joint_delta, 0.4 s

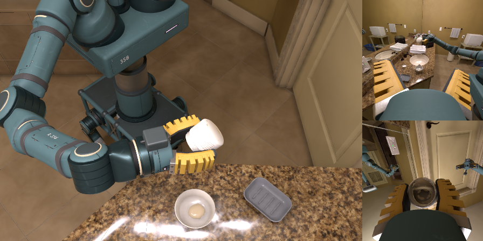R joints 64 88 111 80 137 -60 121, 653 -297 379, 46 88 -6, -89 46 -1, 49. L joints 21 19 3 100 65 84 51, 538 196 471, 19 -98 -7, -98 -18 -11, 87. Torso joints 216. Camera 834 -550 890, -39 42 -82, 72 70 2

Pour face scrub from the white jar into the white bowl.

R537684435436451463302490 L502500499501500502499501
